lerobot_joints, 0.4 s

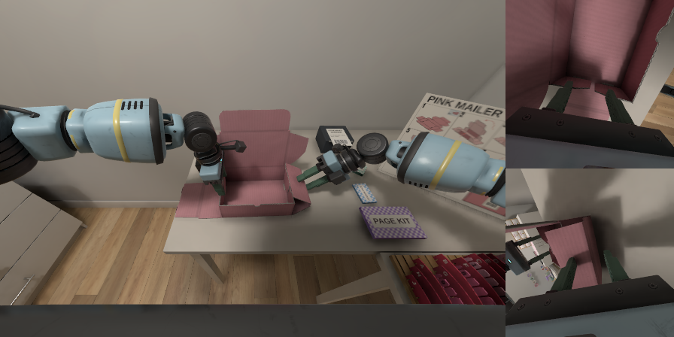R joints 107 51 -99 89 133 -52 13, 530 -177 70, -3 74 -68, 3 -68 -74, 52. L joints 123 28 -108 97 93 -67 -20, 519 98 82, 7 -11 -99, -100 -3 -6, 61. Torso joints 412. Base. Head 0 48. Camera 187 -1 517, 67 0 -74, 0 -100 0
{"right_j1.pos": 106.6, "right_j2.pos": 50.9, "right_j3.pos": -99.2, "right_j4.pos": 88.8, "right_j5.pos": 132.6, "right_j6.pos": -51.7, "right_j7.pos": 13.2, "right_grip.pos": 47, "left_j1.pos": 122.6, "left_j2.pos": 28.2, "left_j3.pos": -108.3, "left_j4.pos": 97.4, "left_j5.pos": 92.8, "left_j6.pos": -66.9, "left_j7.pos": -20.4, "left_grip.pos": 56, "t1.pos": 411.8, "forward.pos": 0.0, "left.pos": 0.0, "turn_left.pos": 0.0, "pan.pos": 0.0, "tilt.pos": 48.0}

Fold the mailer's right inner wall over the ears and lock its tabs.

{"right_j1.pos": 119.1, "right_j2.pos": 43.0, "right_j3.pos": -110.6, "right_j4.pos": 95.7, "right_j5.pos": 116.6, "right_j6.pos": -45.8, "right_j7.pos": 34.9, "right_grip.pos": 50, "left_j1.pos": 120.8, "left_j2.pos": 27.8, "left_j3.pos": -109.3, "left_j4.pos": 96.2, "left_j5.pos": 92.5, "left_j6.pos": -66.2, "left_j7.pos": -20.9, "left_grip.pos": 58, "t1.pos": 411.3, "forward.pos": 0.0, "left.pos": -0.1, "turn_left.pos": 0.0, "pan.pos": -0.1, "tilt.pos": 48.0}
